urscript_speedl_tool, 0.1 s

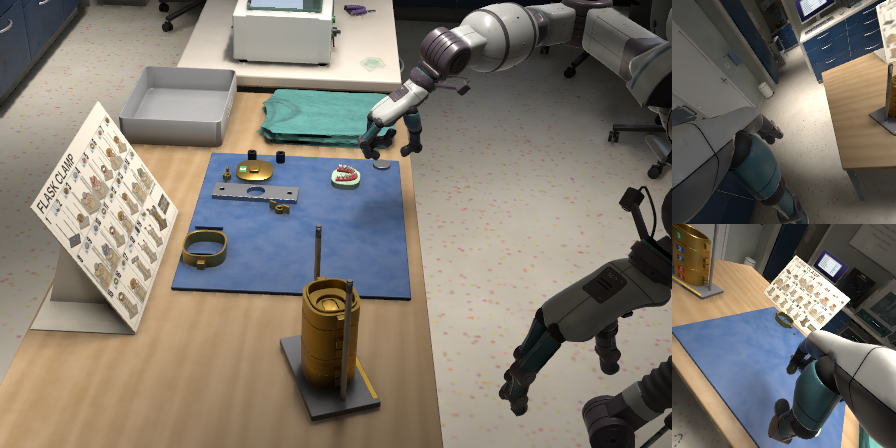R 150 869 1621, -1 100 0, -95 -1 -32, 29, tips 24 24 133, 24 92 135, 9 54 92. L 302 697 757, -1 100 0, 91 1 40, 119, tips 22 14 152, 30 -130 154, 6 -130 154. Base. Camera 1019, 2 54 84, 100 -4 0

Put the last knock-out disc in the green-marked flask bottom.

speedl(in_tool([-0.215, -0.077, 0.055, 0.00, 0.00, 0.00]), a=5) # right
rq_move(193) # right
set_thumb([0.000, 0.000, 0.000]) # right
set_index([0.000, 0.000, 0.000]) # right
set_middle([0.000, 0.000, 0.000]) # right
speedl(in_tool([0.000, 0.000, 0.000, 0.00, 0.00, 0.00]), a=5) # left
rq_move(0) # left
set_thumb([0.000, 0.000, 0.000]) # left
set_index([0.000, 0.000, 0.000]) # left
set_middle([0.000, 0.000, 0.000]) # left
set_base([0.000, 0.000, 0.00])
